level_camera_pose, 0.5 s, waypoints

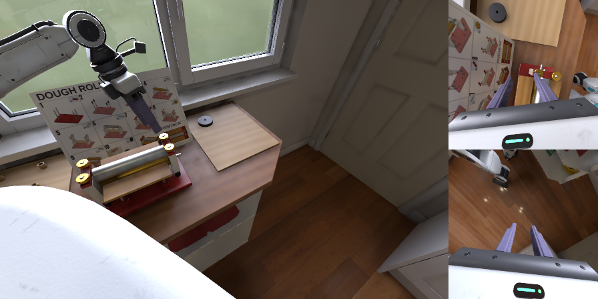R 440 301 0, 0 100 0, 28 0 96, 40. L -231 326 437, 20 98 8, 73 -9 -68, 59. Head 30 45. Camera 1363, 0 71 71, 100 0 0
R610575250500600500528500596040 L442582359520598508573491432059 E500500

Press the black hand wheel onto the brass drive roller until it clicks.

L463579377515588545596497474059
